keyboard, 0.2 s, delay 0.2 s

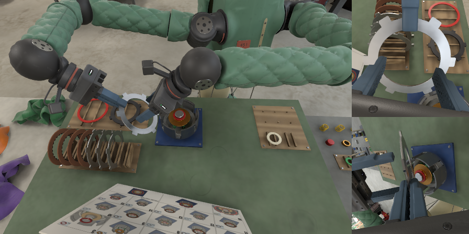R -173 373 310, 71 70 -6, -70 71 6, 3. L -106 394 306, -70 71 6, 23 14 96, 70. Camera 629, -4 82 57, 100 5 0

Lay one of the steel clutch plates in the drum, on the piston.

R> x2 L> a6 f5 w1
